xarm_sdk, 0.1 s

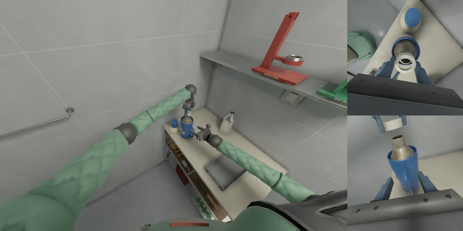R 716 -311 185, 87 35 -35, 37 -93 0, 66. L 816 -269 286, 0 0 -100, 72 -69 0, 50. Base. Camera 146 -24 915, 72 -14 -68, -19 -98 0
right.set_servo_cartesian([715.8, -310.9, 184.8, -179.9, -69.6, 21.6])
right.set_gripper_position(509)
left.set_servo_cartesian([816.4, -268.6, 285.7, -180.0, -0.2, 46.2])
left.set_gripper_position(388)
base.move(0.0, 0.0, 0.0)

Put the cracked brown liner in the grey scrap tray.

right.set_servo_cartesian([727.7, -305.8, 214.6, -179.8, -69.6, 21.6])
left.set_servo_cartesian([801.7, -243.0, 306.4, -180.2, 0.1, 41.7])
left.set_gripper_position(354)
